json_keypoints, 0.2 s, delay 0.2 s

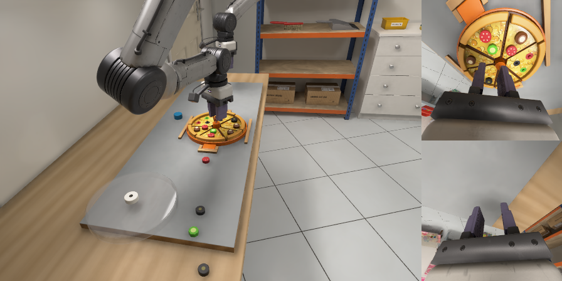R 208 -341 127, 0 0 -100, 64 -77 0, 35. L 146 50 92, 0 0 -100, 81 -59 0, 26. Base. Camera -70 800 495, 26 -80 -54, -96 -27 -6
{"right": {"points": [208.3, -341.5, 246.7, 190.0, -320.2, 126.8, 225.5, -362.3, 126.6]}, "left": {"points": [145.6, 50.6, 212.0, 164.4, 36.7, 92.1, 127.3, 63.8, 92.0]}, "base": [0.0, 0.0, 0.000]}

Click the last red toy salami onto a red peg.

{"right": {"points": [208.3, -341.2, 246.4, 190.0, -320.0, 126.5, 225.4, -362.2, 126.3]}, "left": {"points": [133.8, 160.4, 210.3, 141.4, 134.7, 90.3, 127.0, 186.7, 90.3]}}
